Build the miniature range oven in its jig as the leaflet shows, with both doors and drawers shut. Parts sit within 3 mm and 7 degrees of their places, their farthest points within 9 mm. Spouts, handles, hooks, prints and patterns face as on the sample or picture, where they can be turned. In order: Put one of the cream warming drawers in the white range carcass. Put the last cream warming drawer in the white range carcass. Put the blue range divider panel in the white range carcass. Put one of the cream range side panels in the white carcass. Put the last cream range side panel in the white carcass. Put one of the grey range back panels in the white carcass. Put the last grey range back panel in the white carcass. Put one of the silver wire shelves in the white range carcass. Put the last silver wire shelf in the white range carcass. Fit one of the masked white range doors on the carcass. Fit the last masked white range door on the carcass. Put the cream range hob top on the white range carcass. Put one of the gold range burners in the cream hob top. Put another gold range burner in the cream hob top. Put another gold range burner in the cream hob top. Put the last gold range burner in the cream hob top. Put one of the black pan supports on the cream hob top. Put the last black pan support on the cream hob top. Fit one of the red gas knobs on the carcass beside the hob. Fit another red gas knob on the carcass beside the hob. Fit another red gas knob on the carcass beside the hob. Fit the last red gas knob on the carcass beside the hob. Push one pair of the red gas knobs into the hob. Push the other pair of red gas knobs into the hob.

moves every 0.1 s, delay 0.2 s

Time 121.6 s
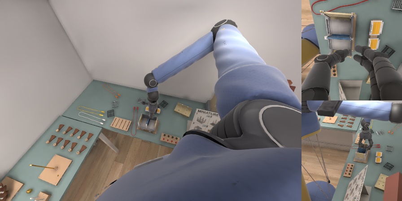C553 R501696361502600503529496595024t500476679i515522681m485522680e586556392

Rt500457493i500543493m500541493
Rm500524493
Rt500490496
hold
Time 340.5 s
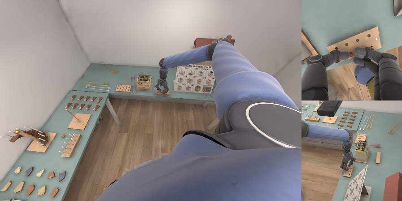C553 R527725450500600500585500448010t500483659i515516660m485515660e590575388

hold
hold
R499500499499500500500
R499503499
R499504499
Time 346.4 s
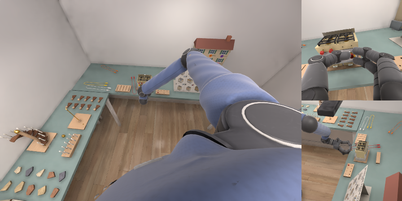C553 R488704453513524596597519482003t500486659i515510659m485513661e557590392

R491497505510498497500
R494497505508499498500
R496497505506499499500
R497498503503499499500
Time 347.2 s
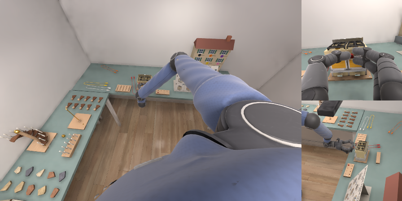C553 R483702458510501600598515490003t500486659i515510659m485513661e541595391

hold
hold
R500498498
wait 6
R500499500
R501499501
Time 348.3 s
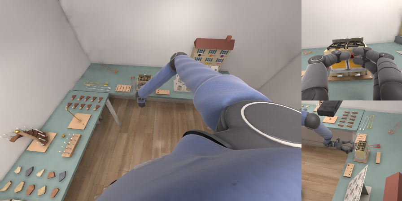C553 R483702458510501600598515490003t500486659i515510659m485513661e541595391

R501499501
R500499500500501500500
hold
hold
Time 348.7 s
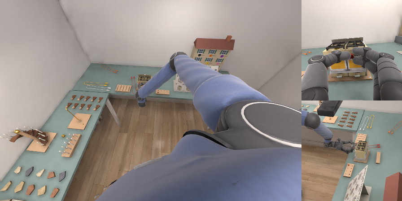C553 R483703459510501599598515490003t500486659i515510659m485513661e541595391

R500498499
hold
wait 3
R500498499
R500498500
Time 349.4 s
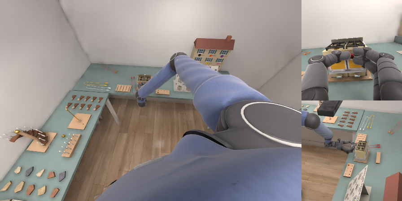C553 R483703459511502599598515489003t500486659i515510659m485513661e541595391

R499498501
R499498501
hold
hold
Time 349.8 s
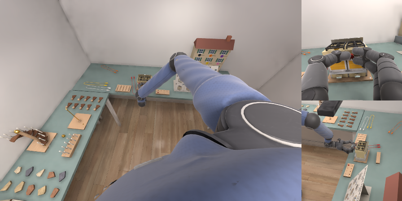C553 R483703460511502599598515489003t500486659i515510659m485513661e540595391

hold
hold
hold
R500498500
hold
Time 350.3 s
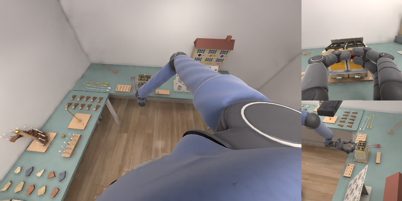C553 R483703460511502599598515489003t500486659i515510659m485513661e540595391

R500499501
R501499501
hold
Rt500501499
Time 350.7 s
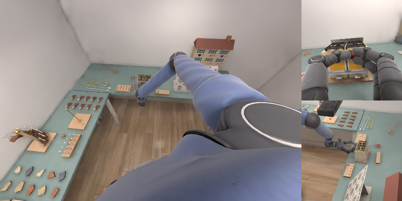C553 R483703461511501599598515489003t500486659i515510659m485513661e539594391

R500498499t500501500m500499500
Rt500499500i500501500m500501500
Rt500498500i500503500m500503500
Rt500496500i500504500m500504500
Rt500497500i500504500m500502500
Ri500503501
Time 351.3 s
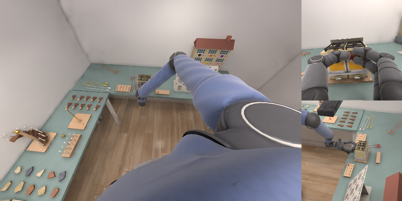C553 R483703461511502599598515489006t500484659i515512659m485515661e540594391

Ri500502501
hold
R499498495i500501500
R499498491m500500499
R499499491
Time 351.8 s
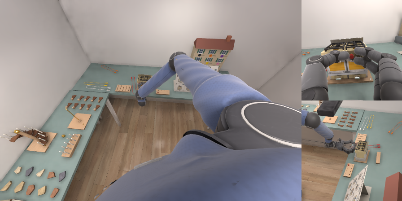C553 R483703461511502599598515489011t500482659i515515660m485516661e540594391

R499499493
R499498495
R499498496
hold
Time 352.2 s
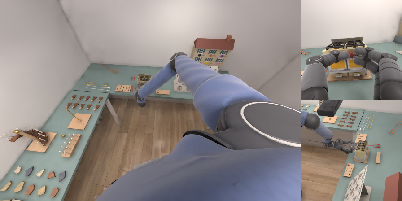C553 R483703458511502599598515489012t500482659i515516660m485516660e541596391

hold
R500498499
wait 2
R500497492t500501500
R500496484498500500500m500499500
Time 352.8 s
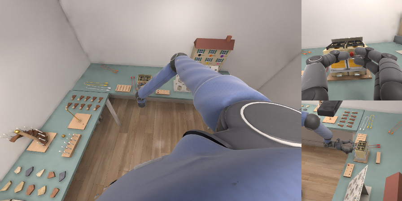C553 R483703458511502599598515489012t500482659i515516660m485516660e541596391

R502496471494500502500
R504495460491500503500
R508498456487501504500
R510501458484501504500
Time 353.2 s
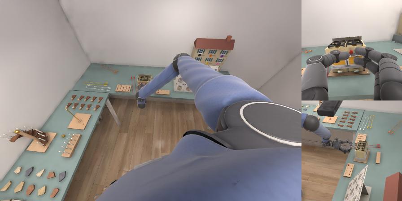C553 R484702449511508599598516488010t500483659i515516660m485516660e553597390

R511502464483500505500
R511503470483500505500
R512505476482501505500
R513506481482502505500
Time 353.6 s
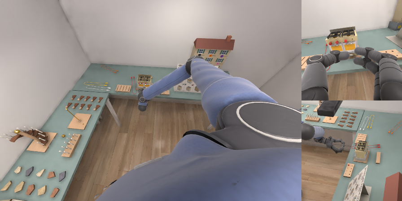C553 R487703433510532594597520483010t500483659i515516660m485515660e572599387

R513506485482502505500
R513506488482501504500
R512505493482501504500
R512505497483502505500
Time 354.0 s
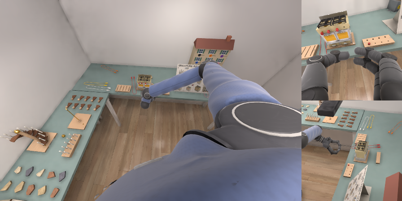C553 R493707426510554584595521475010t500483659i515516660m485515660e587603381

R514505503483502504500e522490495
R515506506482502504500
R516507509481503504500
R516507512482503504500
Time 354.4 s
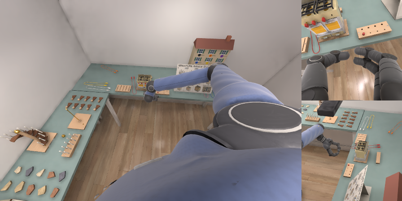C553 R499711425507576564592519467010t500483659i515516660m485515660e600601376

R516507516482503503500
R516508520482503503500
R517508524482503503500
R518509526482503503500
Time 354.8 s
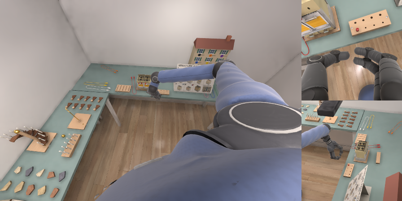C553 R506715431505591541590514458010t500483659i515516660m485515660e604597376

R516508527483503503500
R514508526485503502500
R512506523488502501500
R509505519491501501500
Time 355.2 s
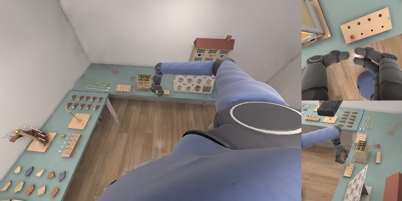C553 R513720442501599516587507451010t500483659i515516660m485515660e599596378

R508504514493501501500
R505504510495501500500
R504502507497501500500
R502501504498501500500
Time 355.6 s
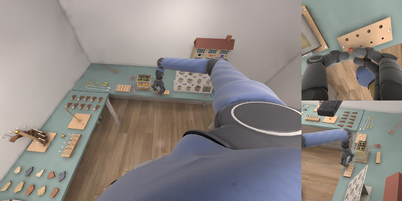C553 R517723449500600503586502449010t500483659i515516660m485515660e594597380

hold
hold
R500498499
hold
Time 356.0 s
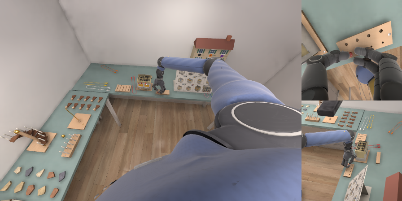C553 R519724451500600499586500448010t500483659i515516660m485515660e591597381

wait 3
R498500500
R497503500
R498504499
R500503498
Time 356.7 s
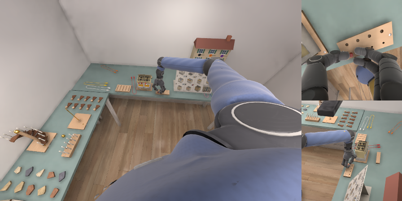C553 R518725452500600500586500448010t500483659i515516660m485515660e590598382

R500501498
hold
hold
hold
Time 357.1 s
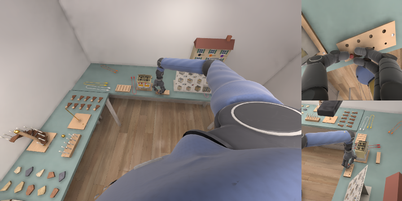C553 R518727452500600500586500448010t500483659i515516660m485515660e590599381

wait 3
Rt500505500i500495500m500495500
hold
Rt500505500i500495500m500495500
Rt500499500i500495500m500500499
Rt500500499i500500499m500498499
Rt500502498i500500499m500497498
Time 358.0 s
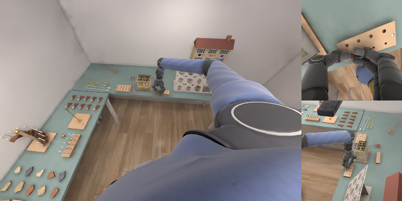C553 R518727452500600500586500448004t500486660i515511660m485513661e590599381

Rm500498499
hold
hold
hold
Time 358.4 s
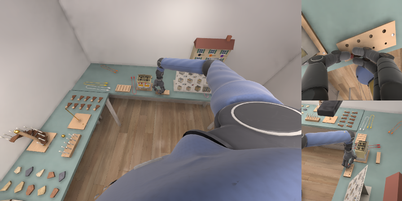C553 R518727452500600500586500448003t500486659i515510659m485513660e590599381

R500492499
R500486499
R499480499
R499478498501500500500
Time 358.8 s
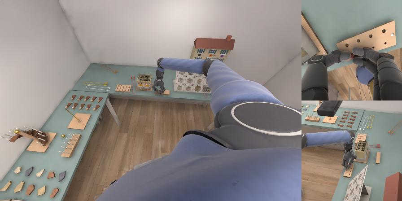C553 R518726452500600500586500448003t500486659i515510659m485513660e590598381

R497481495505502499500
R495487492509504498500
R493491489513505498500
R491492488516506497500
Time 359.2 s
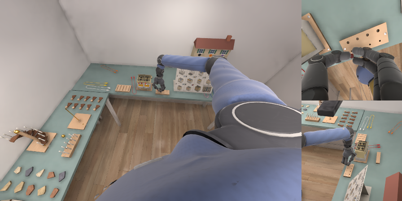C553 R517718451501600505584502446003t500486659i515510659m485513660e596594380

R490493488517506496500
R490493490518505496500
R490494490518505496500
R490495490517504495500
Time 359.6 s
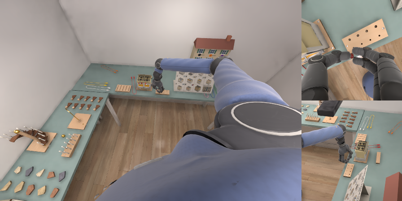C553 R514715447507596528580511441003t500486659i515510659m485513660e600595378

R489495490517503494500
R490494492518502494500
R490494493518501493500
R490495493517501492500
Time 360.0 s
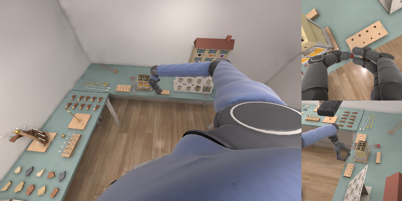C553 R510713445516585551578521441003t500486659i515510659m485513660e596599379

R490496494517500492500
R490496495518498493500
R490495495518497493500
R490495496517496493500
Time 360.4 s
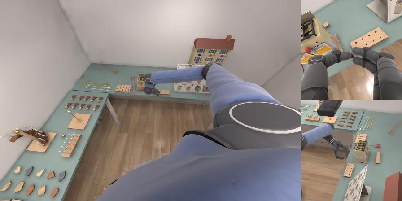C553 R506711443524567570580527447003t500486659i515510659m485513660e587606379

R490496497517495493500
R491495499517495493500
R490495500517494493500
R490495502517493494500
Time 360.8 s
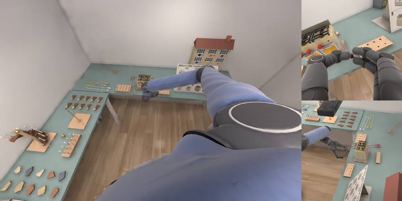C553 R502709443525547584585530458003t500486659i515510659m485513660e582609380

R490494504516493495500
R490494505515493495500
R489494507515493495500
R489493511514493496500
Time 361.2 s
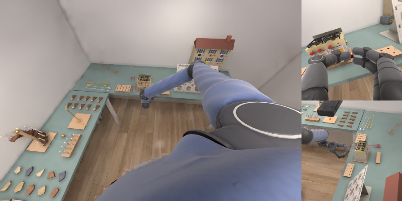C553 R498707445518520596592530476003t500486659i515510659m485513660e564604387

R489493514510495498500
R488492516507497499500
R490494514
R493495512
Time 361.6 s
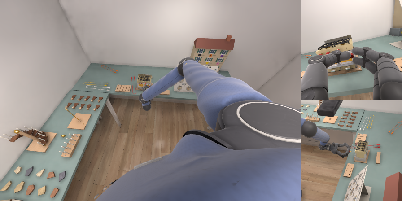C553 R493704451509501600595529491003t500486659i515510659m485513660e550601389

R497496508
R498496504500500500500
R498497501
hold
